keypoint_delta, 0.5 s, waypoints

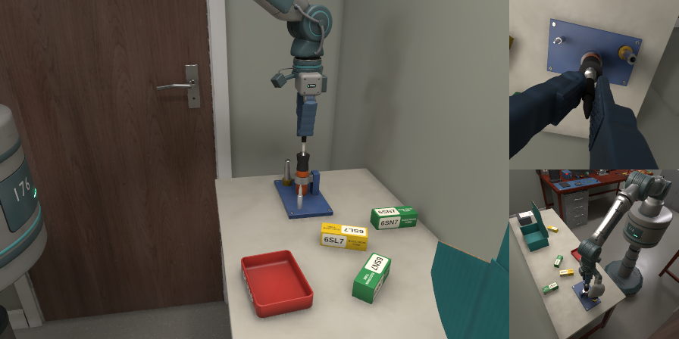R 118 295 851, 0 100 -1, -6 1 100, 11. Camera 478, 0 42 91, 100 1 0

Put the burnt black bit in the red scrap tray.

R500479500499500511500500490
